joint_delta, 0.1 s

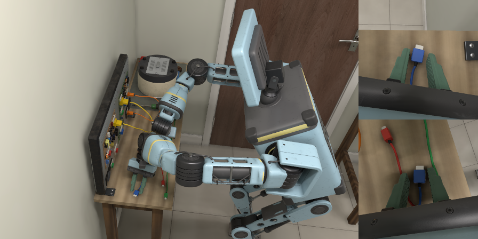R joints 126 8 -116 79 88 -100 165, 531 -138 21, -4 -59 -81, -100 8 0, 32. L joints 126 13 -118 74 -103 92 -40, 611 196 20, 14 58 -80, 97 -23 0, 29. Torso joints 315. Base. Camera 446 1060 1248, 2 -73 -68, -99 -9 7

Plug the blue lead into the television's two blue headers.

R492498498494494505499500 L493498498494496495500500 B500500500
